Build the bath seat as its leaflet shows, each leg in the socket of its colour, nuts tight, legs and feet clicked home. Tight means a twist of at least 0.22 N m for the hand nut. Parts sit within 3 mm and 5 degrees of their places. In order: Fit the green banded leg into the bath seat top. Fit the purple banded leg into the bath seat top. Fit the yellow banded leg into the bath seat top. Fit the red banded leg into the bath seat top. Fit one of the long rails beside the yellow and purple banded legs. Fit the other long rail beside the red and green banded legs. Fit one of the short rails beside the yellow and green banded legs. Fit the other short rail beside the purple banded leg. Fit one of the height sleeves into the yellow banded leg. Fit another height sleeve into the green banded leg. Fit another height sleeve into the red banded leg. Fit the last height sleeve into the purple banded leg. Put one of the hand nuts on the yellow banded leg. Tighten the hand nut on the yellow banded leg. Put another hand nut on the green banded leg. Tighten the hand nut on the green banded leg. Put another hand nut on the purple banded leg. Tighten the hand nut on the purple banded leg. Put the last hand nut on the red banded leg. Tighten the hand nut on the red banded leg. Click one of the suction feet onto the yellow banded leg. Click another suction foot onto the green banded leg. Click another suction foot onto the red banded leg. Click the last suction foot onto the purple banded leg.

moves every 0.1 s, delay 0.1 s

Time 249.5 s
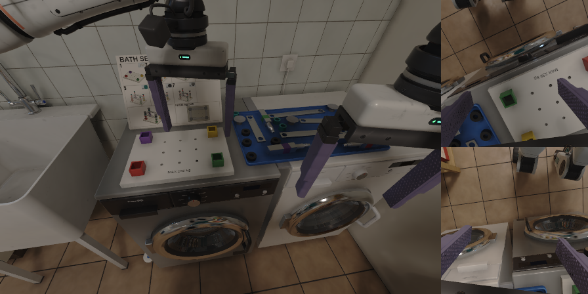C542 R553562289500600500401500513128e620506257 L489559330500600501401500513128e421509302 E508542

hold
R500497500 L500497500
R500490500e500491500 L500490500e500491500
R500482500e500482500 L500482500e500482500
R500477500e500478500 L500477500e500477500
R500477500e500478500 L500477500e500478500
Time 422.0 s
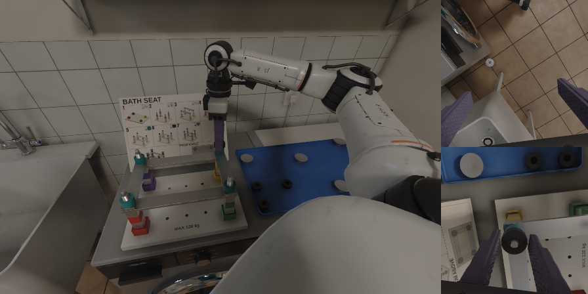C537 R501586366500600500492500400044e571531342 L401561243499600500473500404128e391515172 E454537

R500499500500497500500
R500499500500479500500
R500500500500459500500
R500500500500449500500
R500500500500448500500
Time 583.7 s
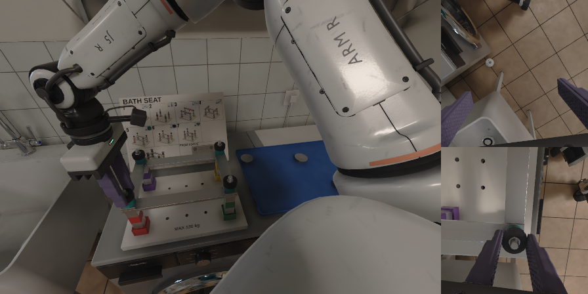C537 R445587315500600500509500400036e511484310 L401561243499600500473500404128e391515172 E454537

R500500500500500500510
R500500500500500500508
hold
hold
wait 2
R500500500500495500500
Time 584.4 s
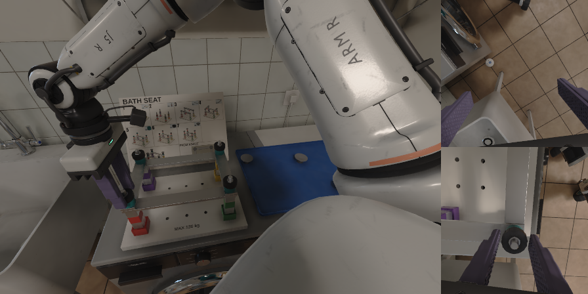C537 R445587315500600500509500400044e511484310 L401561243499600500473500404128e391515172 E454537

R500500500500476500500
R500500500501457500500
R500501500500449500500e508519526
R500501500500448500500e509527533
R500500501500449500500e508529531
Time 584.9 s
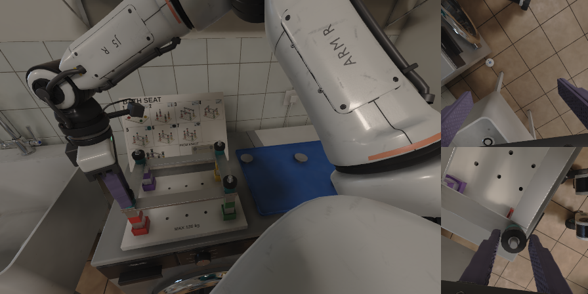C537 R445587315500600500567500426044e515492321 L401561243500600500473500404128e391515172 E454537

R500500501500449500500
R500500500500449500500
R500500500500449500500
R500500500500448500500
R500500500500448501500
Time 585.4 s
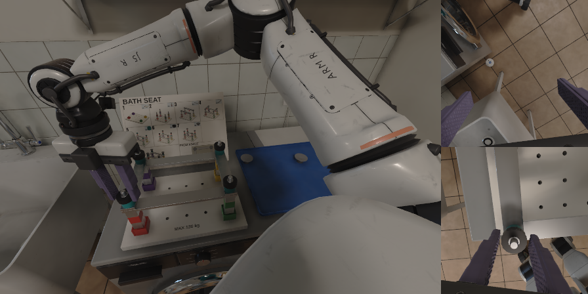C537 R445587315501600500599499514044e516502329 L401561243499600500473500404128e391515172 E454537

R500500500500449501500
R500500499500449500500
R500500499500448500500
R500501500500448500500e500508504
R500501500500448500500
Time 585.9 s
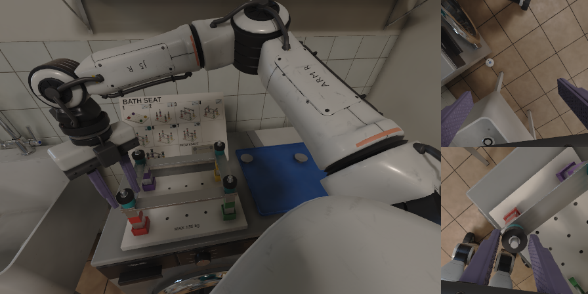C537 R445587315500600500543500590044e517508333 L401561243500600500473500404128e391515172 E454537

R500500500500453500500
R500500500500473500500
R500500500500491500500
hold
hold
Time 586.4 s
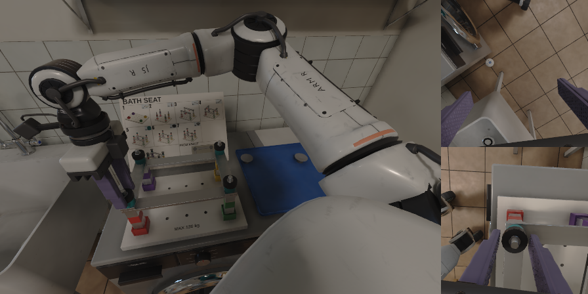C537 R445587315500600500490500600044e517510334 L401561243499600500473500404128e391515172 E454537

R500500500500501500460
R500500500500501500460
R500500500500500500460
hold
R500500500500500500490
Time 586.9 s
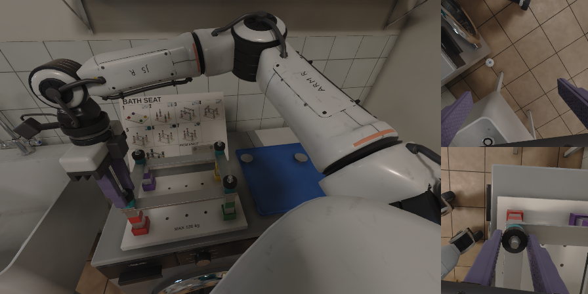C537 R445587315500600500491500600036e517510334 L401561243499600500473500404128e391515172 E454537

R500500500500500500490
R500500500500505500490
R500500500500524500500
R500500500500543500500
R500500500500551500500e500489495
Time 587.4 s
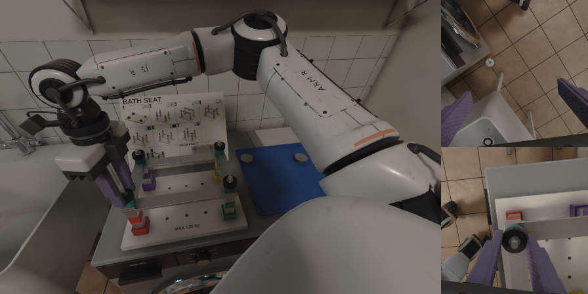C537 R445587315500600500525500597035e517509333 L401561243499600500473500404128e391515172 E454537

R500500500500552500500
R500500500500552500500
R500500500500552500500
R500500500500552500500e499487492
R500500501500552500500
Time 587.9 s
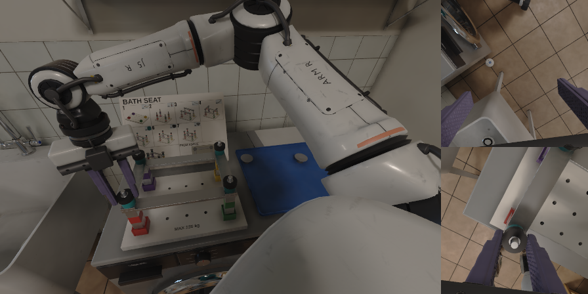C537 R445587315500600500594500533035e516503330 L401561243499600500473500404128e391515172 E454537

R500500501500552500500
R500500501500553500500
R500500501500553500500
R500500501500547500500
R501500500500528500500
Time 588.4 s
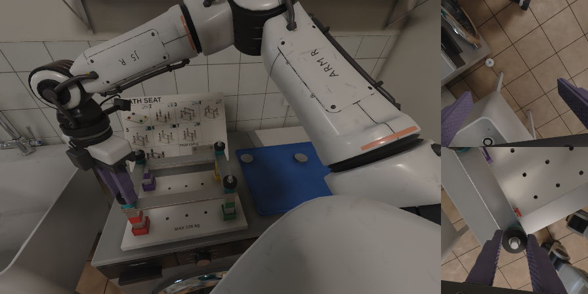C537 R445587316500600500581500441034e516497325 L401561243499600500473500404128e391515172 E454537

R500500499500509500490
R500500499500502500490
R500500499500501500490
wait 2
R500500499500511500500
R500500499500520500500
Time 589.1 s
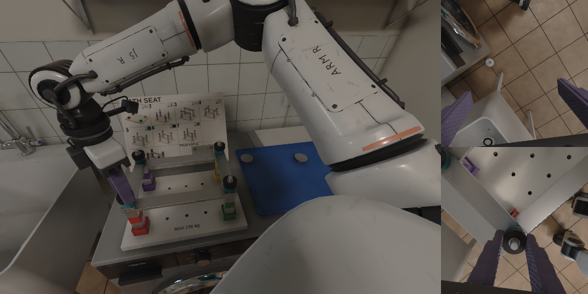C537 R445587315500600500575500433034e516496324 L401561243499600500473500404128e391515172 E454537

R500500499500515500500
hold
hold
R500500500500502500529
hold
hold
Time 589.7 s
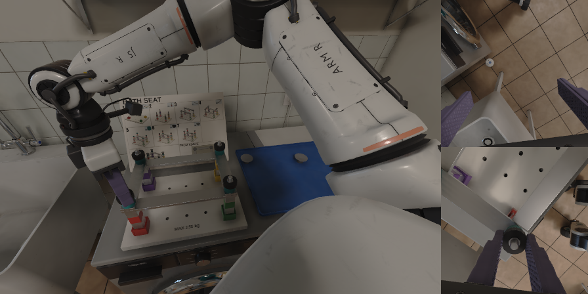C537 R445587315500600500563500422034e515495324 L401561243499600500473500404128e391515172 E454537

hold
hold
R500500500
R500498500
R500487500e502493496
